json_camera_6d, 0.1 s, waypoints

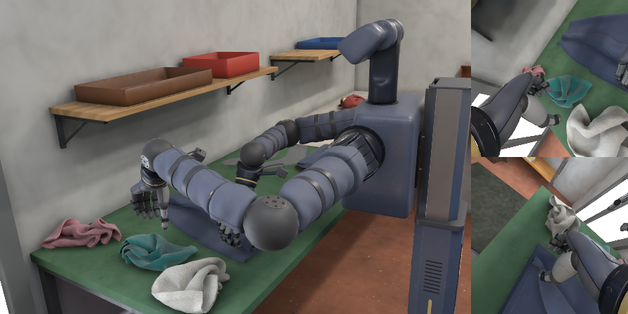R 23 214 1210, 12 91 40, -58 39 -71, 54, tips 15 12 125, 21 81 125, 4 81 126, -12 82 122, -28 84 109. L -188 150 1102, 6 95 32, 48 26 -84, 57, tips 15 -11 125, 21 -82 125, 4 -83 125, -13 -83 122, -28 -85 109. Base. Camera 647, -5 -95 -32
{"right": {"position": [0.023, 0.214, 1.210], "rotation": [0.806, 0.147, -0.574, -0.580, 0.394, -0.714], "gripper": 0.054, "thumb": [0.015, 0.012, 0.125], "index": [0.021, 0.081, 0.125], "middle": [0.004, 0.081, 0.126], "ring": [-0.012, 0.082, 0.122], "little": [-0.028, 0.084, 0.109]}, "left": {"position": [-0.188, 0.150, 1.102], "rotation": [0.877, -0.202, 0.436, 0.478, 0.256, -0.840], "gripper": 0.057, "thumb": [0.015, -0.011, 0.125], "index": [0.021, -0.082, 0.125], "middle": [0.004, -0.083, 0.125], "ring": [-0.013, -0.083, 0.122], "little": [-0.028, -0.085, 0.109]}, "base": [0.000, 0.000, 0.000]}

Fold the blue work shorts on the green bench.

{"right": {"position": [0.019, 0.188, 1.208], "rotation": [0.735, 0.181, -0.653, -0.674, 0.303, -0.674], "gripper": 0.061, "thumb": [0.015, 0.008, 0.125], "index": [0.021, 0.085, 0.125], "middle": [0.004, 0.086, 0.126], "ring": [-0.012, 0.086, 0.122], "little": [-0.027, 0.087, 0.109]}, "left": {"position": [-0.188, 0.150, 1.102], "rotation": [0.874, -0.203, 0.442, 0.483, 0.255, -0.838], "gripper": 0.057, "thumb": [0.015, -0.011, 0.125], "index": [0.021, -0.082, 0.125], "middle": [0.004, -0.083, 0.125], "ring": [-0.012, -0.084, 0.122], "little": [-0.028, -0.085, 0.109]}, "base": [0.000, 0.000, 0.000]}
